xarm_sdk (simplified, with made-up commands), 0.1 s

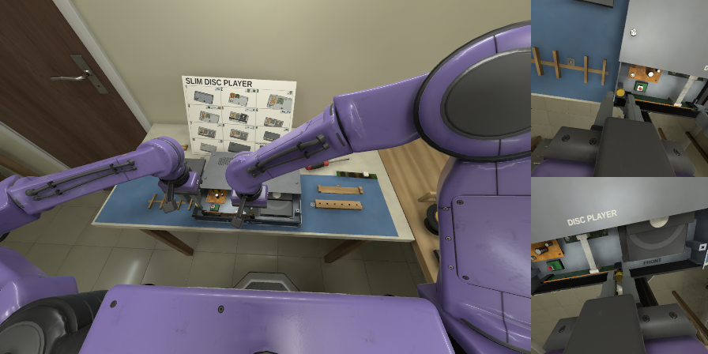R 351 54 67, 0 0 -100, -3 -100 0, 14. L 376 244 82, 0 0 -100, -3 -100 0, 24. Base. Head 2 55. Camera 122 3 589, 57 2 -82, 4 -100 0
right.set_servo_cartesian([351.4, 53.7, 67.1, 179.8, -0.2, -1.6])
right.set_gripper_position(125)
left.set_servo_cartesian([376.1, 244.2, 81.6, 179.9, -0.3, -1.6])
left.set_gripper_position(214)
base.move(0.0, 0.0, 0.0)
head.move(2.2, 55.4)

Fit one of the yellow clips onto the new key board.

right.set_servo_cartesian([351.5, 52.8, 61.9, 179.8, -0.2, -1.6])
right.set_gripper_position(3)
left.set_servo_cartesian([376.2, 243.4, 73.4, 179.9, -0.3, -1.6])
base.move(0.1, 0.0, 0.0)
